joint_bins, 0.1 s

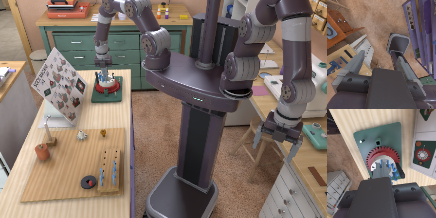R joints 101 42 39 73 0 25 -138, -19 -600 949, 0 0 -100, 60 -80 0, 4. L joints 43 12 8 128 0 32 -43, 272 388 1154, 0 0 -100, 0 -100 0, 94. Torso joints 870. Base. Camera 924 372 1738, -68 -40 -62, -53 85 3

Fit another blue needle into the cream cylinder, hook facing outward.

128 129 129 128 128 127 128 0 128 128 128 128 128 128 128 255 128 128 128 128
